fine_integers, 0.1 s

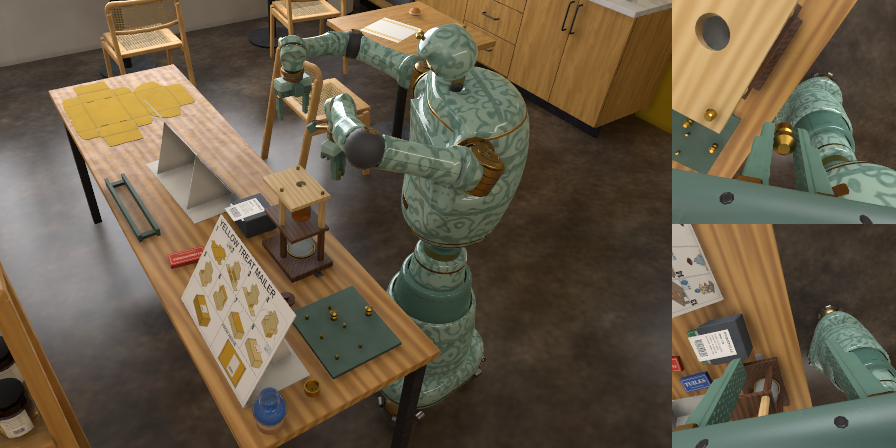R 469 -306 348, 0 0 -100, -91 -42 0, 79. L 362 -14 310, -1 0 -100, -70 -71 0, 20. Base. Camera 599 1345 1292, -13 -75 -65, -99 14 4
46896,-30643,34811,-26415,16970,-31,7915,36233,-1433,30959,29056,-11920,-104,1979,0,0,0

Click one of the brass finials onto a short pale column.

46905,-30622,34814,-26411,16968,-22,7915,39898,-4812,33214,29030,-11917,-11,989,9,25,-3
